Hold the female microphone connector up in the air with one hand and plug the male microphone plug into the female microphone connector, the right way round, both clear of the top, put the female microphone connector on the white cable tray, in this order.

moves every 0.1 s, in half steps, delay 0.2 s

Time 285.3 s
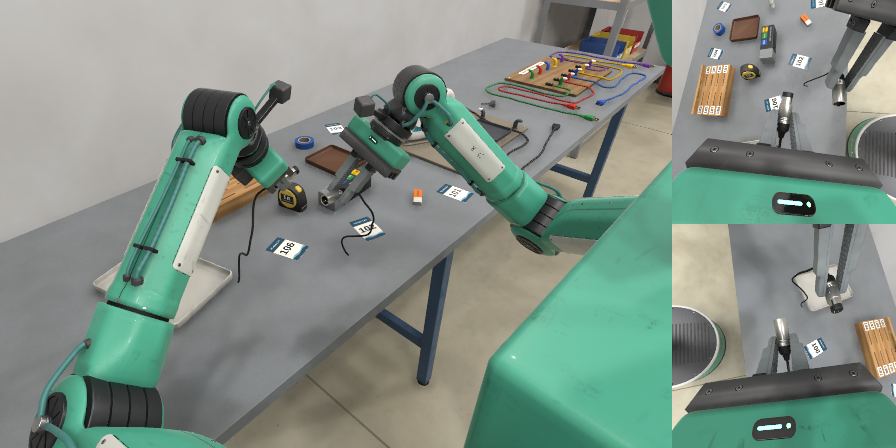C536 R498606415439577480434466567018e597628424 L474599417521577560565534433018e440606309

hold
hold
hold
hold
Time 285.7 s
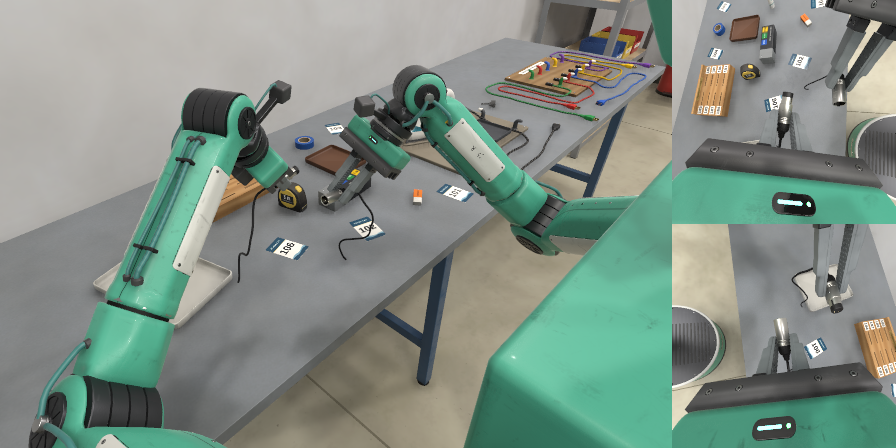C536 R498606415439577480434466567018e597628424 L474599417521577560565534433018e440606309

hold
R500498506513502509500 L499502490490500494500
R500500515524504518500 L499508482480498487500
R501498518532506524500 L500508479475498484500
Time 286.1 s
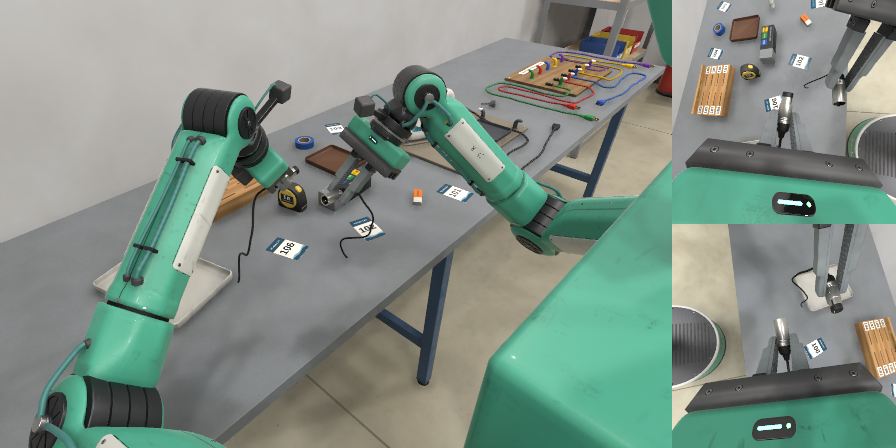C536 R497606415438576482435462566018e598629424 L473599416522578558566532432018e440606309

R498498517532506524500 L501508481475498484500
R496494516532506524500e531524483 L503506481475500484500
R494492516532504524500e528526480 L505504480477500484500
R494490514532504524500e528524480 L509502479477500485500
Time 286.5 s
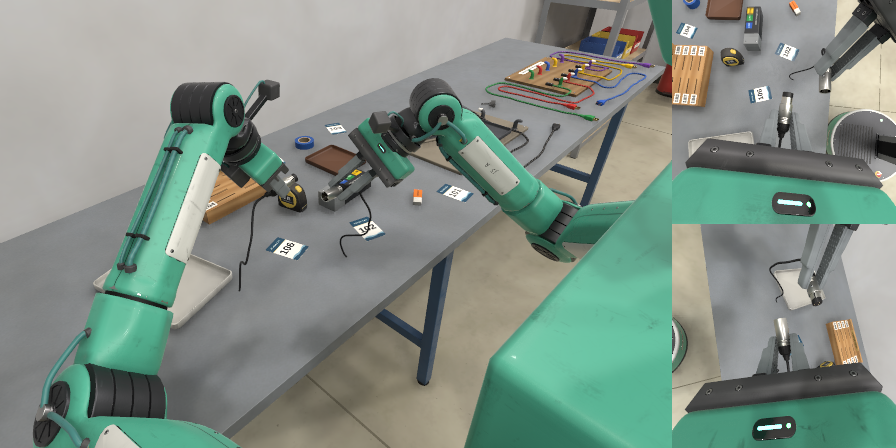C536 R497606419425566501446438557018e606632422 L474602413531584544569511429018e441604312

R492490510530506525500 L511500480475500486500
R492488508530506525500 L512500482475500484500
R493488506532504524500 L511498487475502484500e504478515
R492488502530504525500 L511498489477502484500e497468513
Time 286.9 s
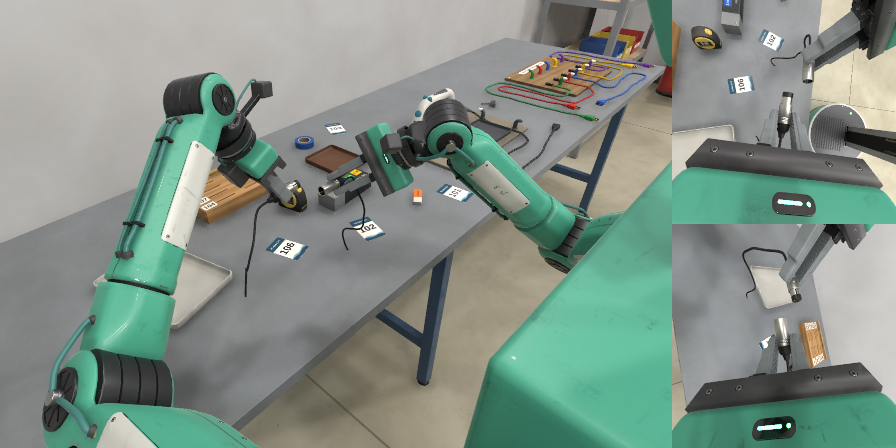C536 R495604422415550517461419543018e612638417 L475602409541587529570491429018e443602315

R492488500530506527500 L511494489477502485500e498464515
R493488498530506527500 L510494491477500484500e498462515
R495488495530506527500 L509494493477502484500e500460516
R496490495528506527500 L509494493477502484500e503460518
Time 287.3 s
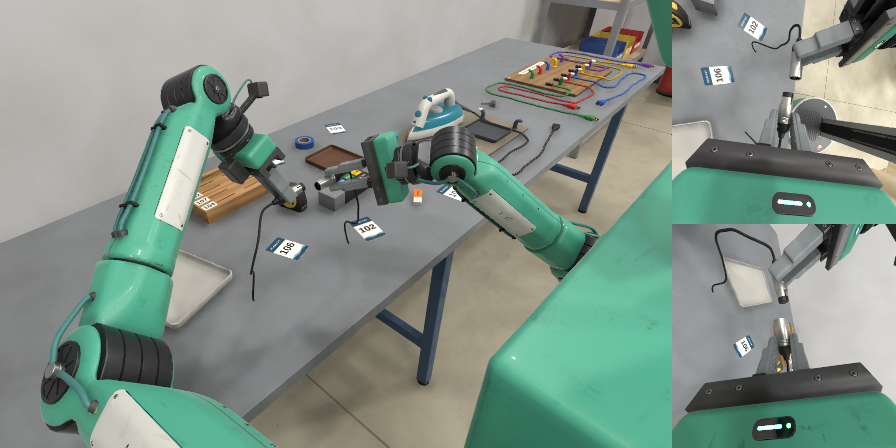C536 R494602423409529529478406525018e616644410 L478602408551585513567471431018e442595317

R496492495528506526500e506544440 L507494496477502485500e507464519
R498494494519504516500e498534455 Le506478513
L501496496495500497500
hold
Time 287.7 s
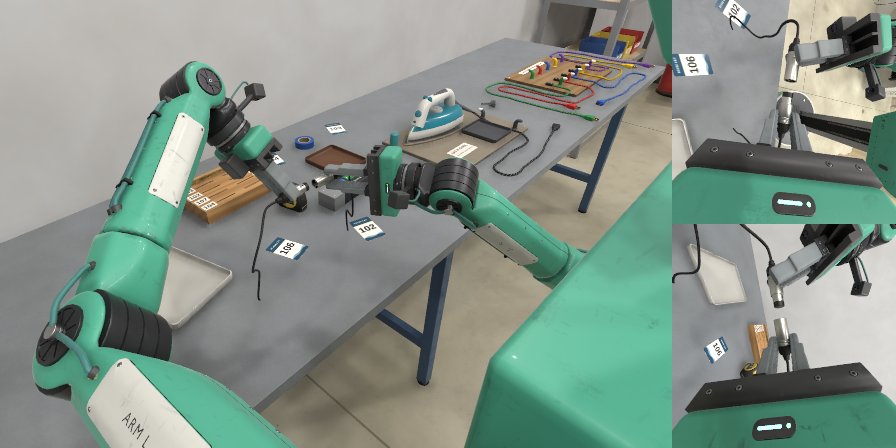C536 R493600423407508535494400507018e618652400 L479601408559581500562455436018e443589320

R501498498
hold
hold
L501498498
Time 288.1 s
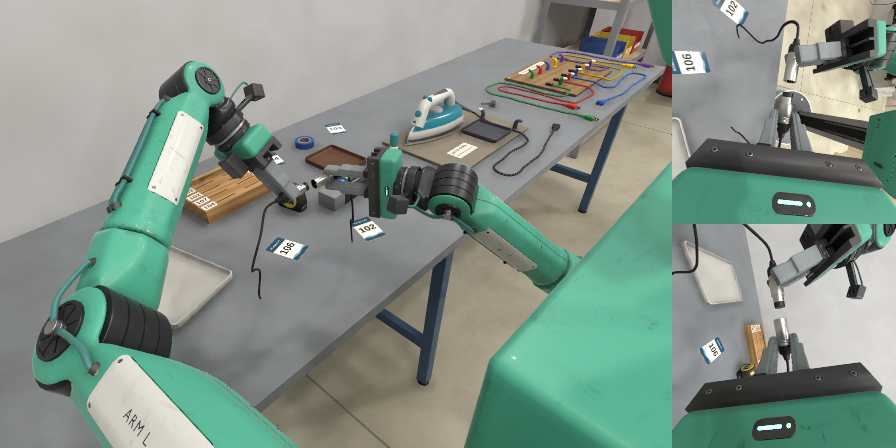C536 R493600423407508536495400507018e618652399 L479601407559581500562454437018e443589320

R501496498 L503498497
hold
L501498498
hold
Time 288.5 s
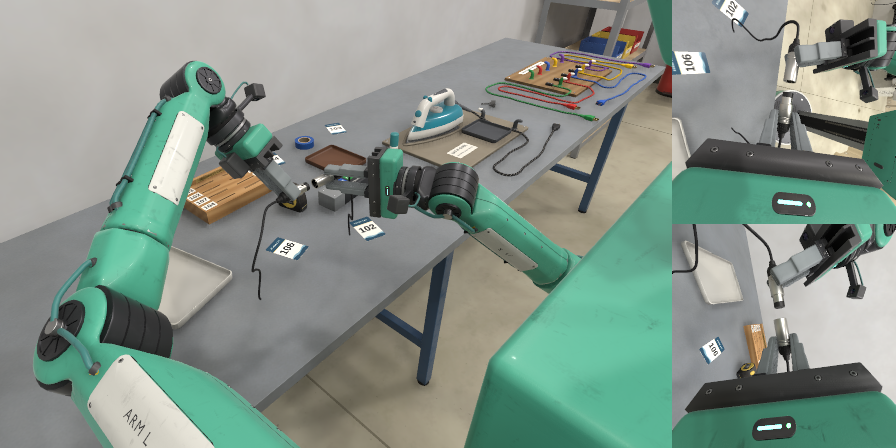C536 R493600423407508536495400507018e618652399 L479601407559581500562454437018e443589320

hold
hold
hold
hold
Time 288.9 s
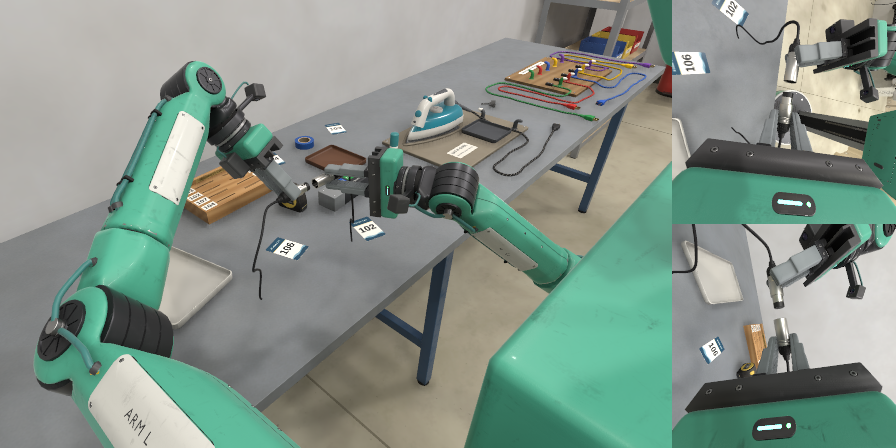C536 R493600423407508536495400507018e618652399 L479601408559581500562454437018e443589320

hold
hold
hold
R496496493
R491494490
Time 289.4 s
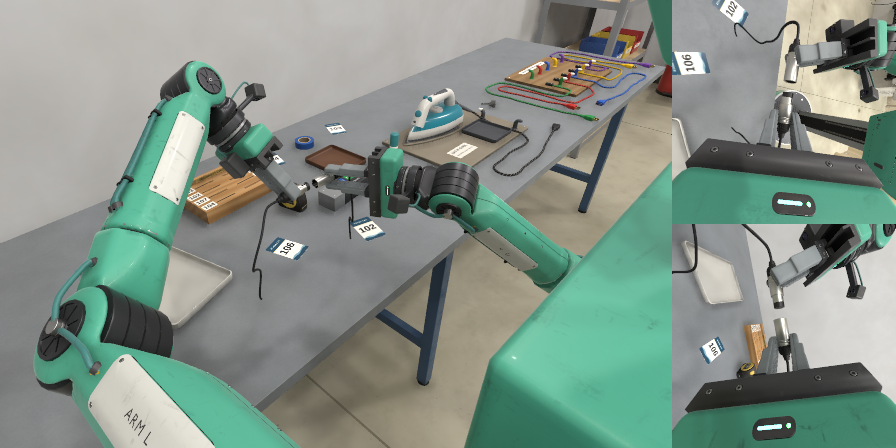C536 R493600423407508536495400507018e618652399 L479601408559581500562454437018e443589320

R490494488501500498500
R490496488
R492498488
R493498489
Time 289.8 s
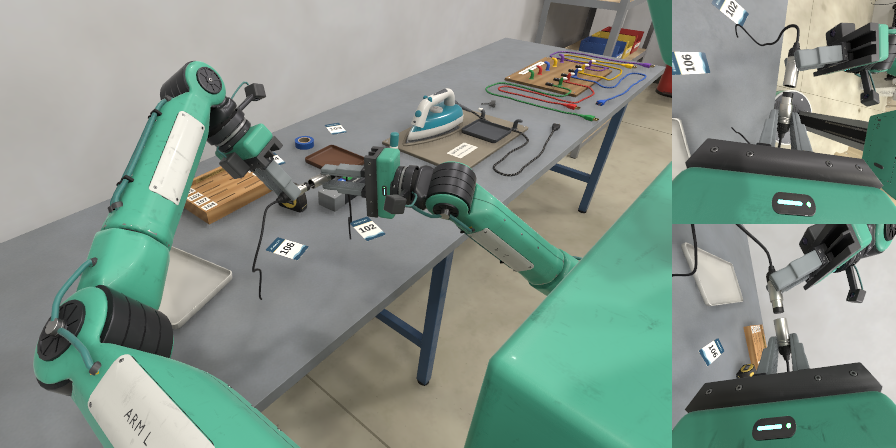C536 R492600421407508536494400507018e615653399 L479601408559581500562454437018e443589320

R493498489e482512486
R493498489e478516479
R493498489e477516477
R493498491e480514481
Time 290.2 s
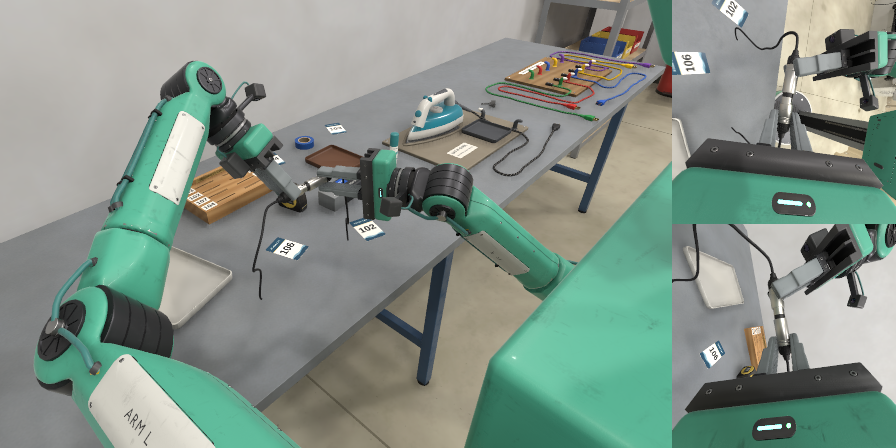C536 R490600420407508536494400507018e612655396 L479601407559581499562454437018e443589320

R496498493e486510487
hold
hold
hold
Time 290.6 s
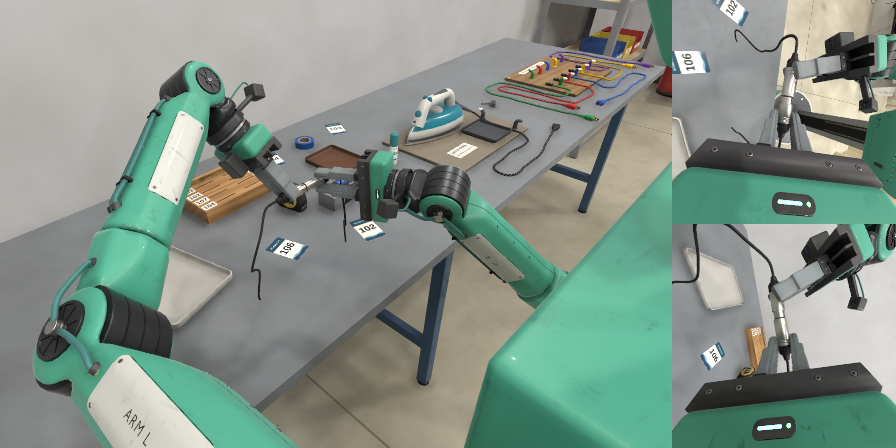C536 R489600419407509536493400507018e609657393 L479601407559581499562454437018e443589320

hold
hold
R495498491e486508487
R490498486e472516473
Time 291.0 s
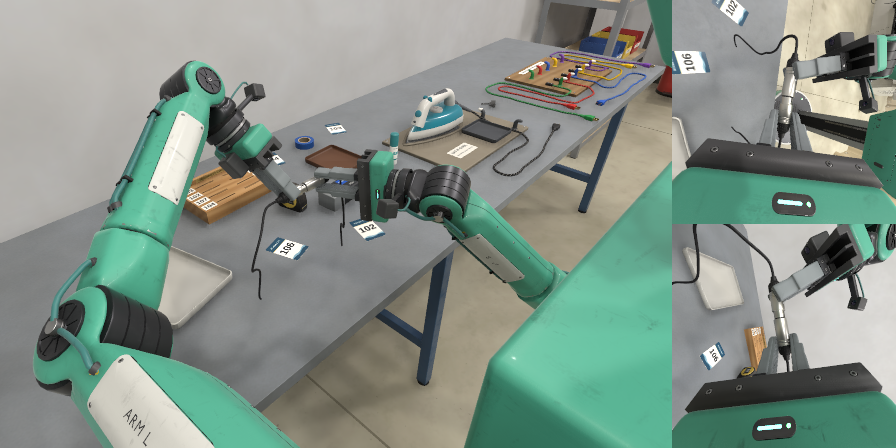C536 R489600419407509536493400507018e609657393 L479601407559581499562454437018e443589320

R487498483e465520464
R487498483e464520460
R487498483e461520457
R486498481e459518455
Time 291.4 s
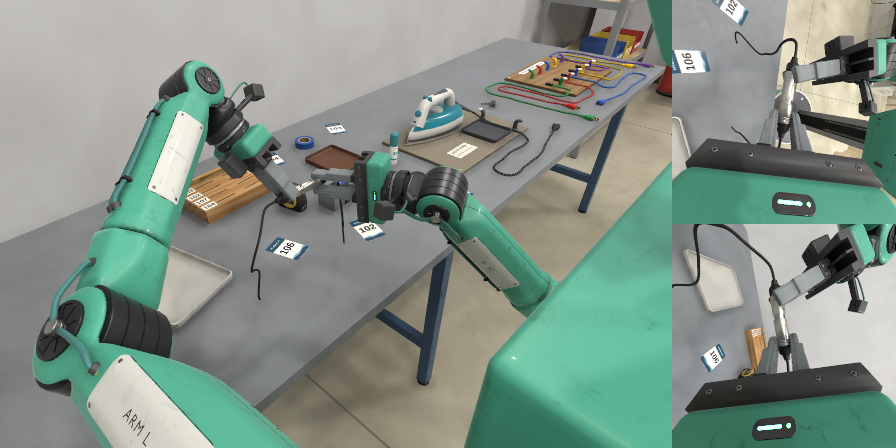C536 R488600418407508537494400507018e603661386 L478601407558581499562454437018e442589320

R483498478e458516453
R483498478e458514453
R486498481e472508473
Re485502492
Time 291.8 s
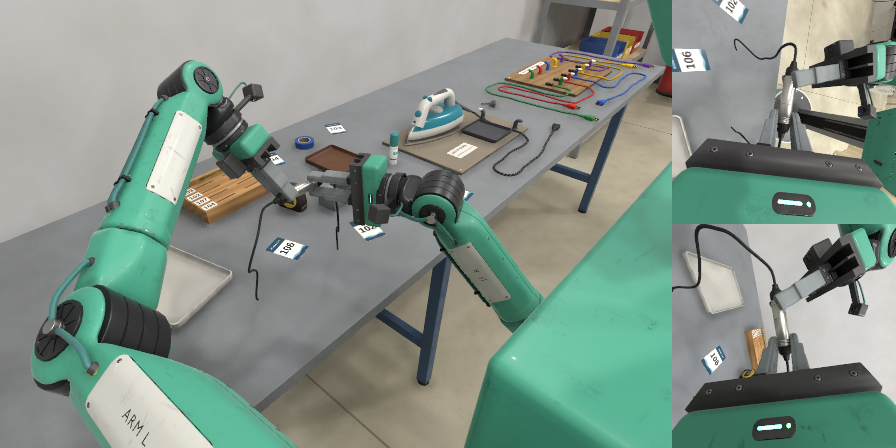C536 R486600416408509538493400507018e595664376 L478601407558581498562454436018e442588320

hold
hold
hold
hold
hold
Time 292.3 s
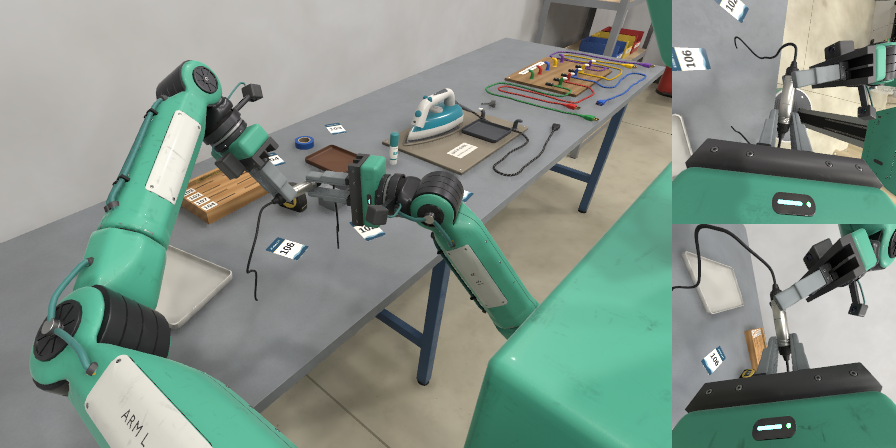C536 R486600416408509538493400507018e594665375 L478601406558581498562454436018e442588320

R498498492
R504496499
R510496506
R513498509
R510498506
hold
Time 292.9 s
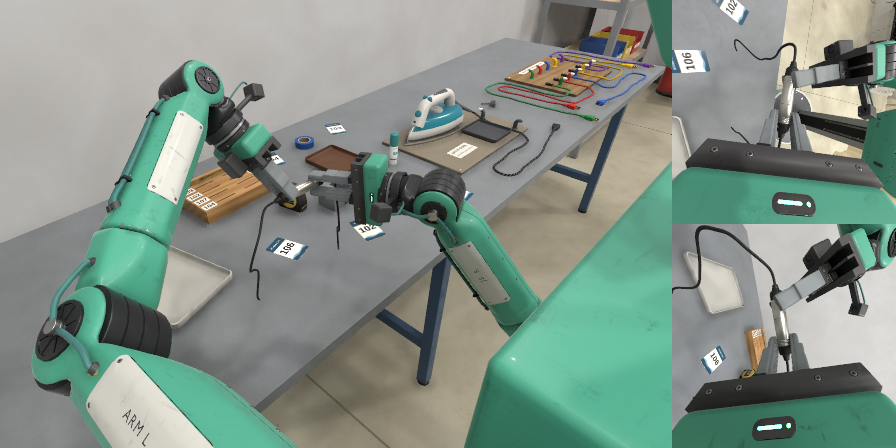C536 R488600417407509536493400507018e597664377 L479601407559581499562454437018e443589321

hold
hold
hold
hold
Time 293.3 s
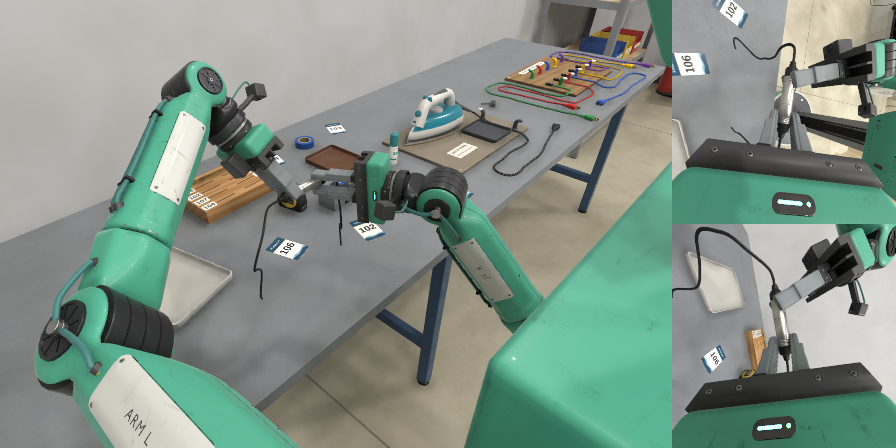C536 R488600418407509535493400507018e597664377 L480601408559581500562454436018e443589321

hold
R501498498
R498498494501500502532
hold
R499498496500500500500
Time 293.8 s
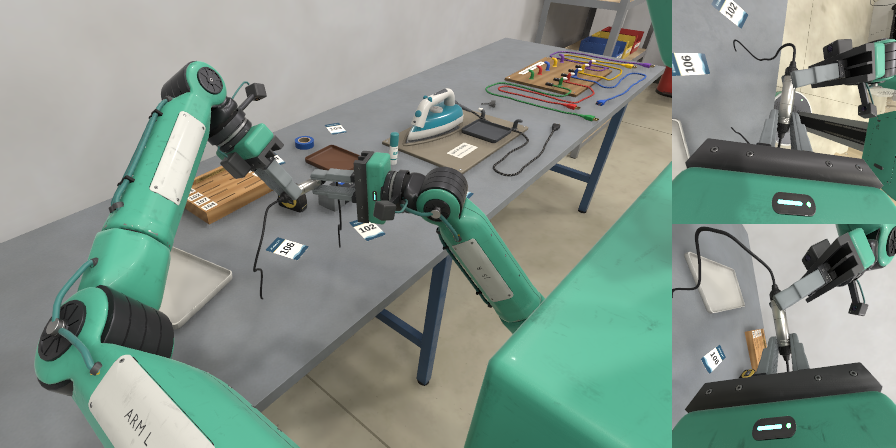C536 R488600418407509535493400507018e597664377 L480601408559581500562454436018e443589321

R501498498
R507498496
R541494491
R580492490e569502504 L499498498500498500500
